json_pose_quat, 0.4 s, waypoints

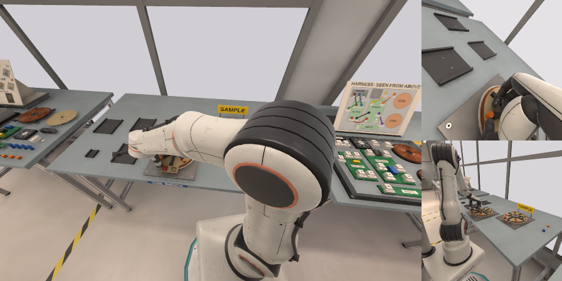R 483 340 34, 0 0 -100, 100 1 0, 16, tips 24 40 154, 24 93 156, 9 62 105, -14 57 92, -30 55 83. Base. Head -8 47. Camera 20 147 630, 68 -10 -73, -14 -99 0
{"arm": {"position": [0.483, 0.340, 0.034], "rotation": [0.001, -0.705, -0.710, 0.001], "gripper": 0.016, "thumb": [0.024, 0.040, 0.154], "index": [0.024, 0.093, 0.156], "middle": [0.009, 0.062, 0.105], "ring": [-0.014, 0.057, 0.092], "little": [-0.030, 0.055, 0.083]}, "base": [0.000, 0.000, 0.000], "head": [-0.140, 0.819]}

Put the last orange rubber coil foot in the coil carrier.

{"arm": {"position": [0.492, 0.311, 0.063], "rotation": [0.001, -0.706, -0.708, -0.001], "ring": [-0.014, 0.057, 0.093], "little": [-0.030, 0.056, 0.085]}, "base": [0.000, 0.000, 0.001], "head": [-0.138, 0.820]}
